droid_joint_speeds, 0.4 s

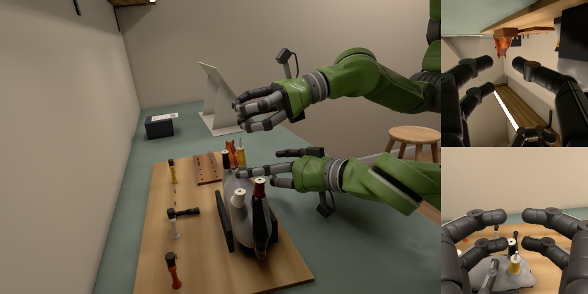R joints -8 -42 55 102 139 48 -75, 568 -205 215, 96 -18 -21, -19 -98 -2, 15, tips 19 -15 130, 18 16 131, -18 15 131, -18 -15 131. L joints -29 8 -6 97 78 -55 -144, 488 -214 80, 32 -92 -21, 95 32 6, 21, tips 18 4 145, 18 -33 147, -18 -33 146, -18 109 122. Torso joints 688. Base. Camera 733 260 359, -24 -89 -38, -94 31 -12

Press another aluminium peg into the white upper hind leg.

[0.05, 0.29, 0.87, -0.64, -0.18, 1.82, -0.94, 0.88, 0.000, 0.000, 0.000, 0.000, 0.000, 0.000, 0.000, 0.000, 0.000, 0.000, 0.000, 0.000, 0.00, 0.00, 0.00, 0.00, 0.00, 0.00, 0.00, 0.83, 0.000, 0.000, 0.000, 0.000, 0.000, 0.000, 0.000, 0.000, 0.000, 0.000, 0.000, 0.000, 0.000, 0.000, 0.000, 0.000]
